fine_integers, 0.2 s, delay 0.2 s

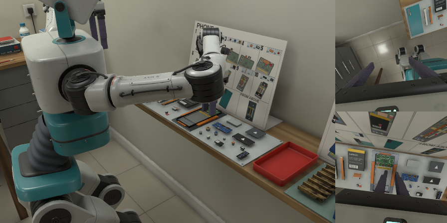R 473 -184 42, 0 1 -100, 17 -99 -1, 26. L 235 281 218, 0 0 -100, 0 -100 0, 128. Base. Camera -87 -1009 569, 38 79 -47, 89 -45 -4
47340,-18373,4182,-31242,-2602,-46,2636,23474,28115,21782,31405,-5,-1,12800,0,0,0

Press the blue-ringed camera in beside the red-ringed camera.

44156,-26406,4195,-31251,-2598,15,2636,23460,28110,21777,31414,-6,5,12800,-17,0,1
